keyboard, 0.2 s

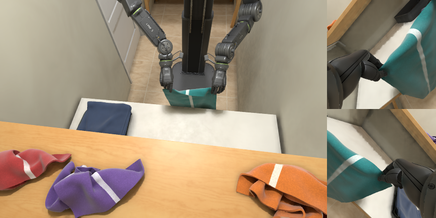R -35 788 529, 1 98 -18, 2 -18 -98, 0, tips 14 46 103, 13 55 105, 5 38 53, -8 36 47, -18 35 43. L 181 807 511, -5 98 -19, 23 19 95, 0, tips 14 -33 104, 18 -44 106, 4 -42 106, -10 -38 102, -23 -39 92. Base. Camera 977, -8 88 46, 100 9 0

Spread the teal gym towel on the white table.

R> f6 s7 L> a2 f5 s6
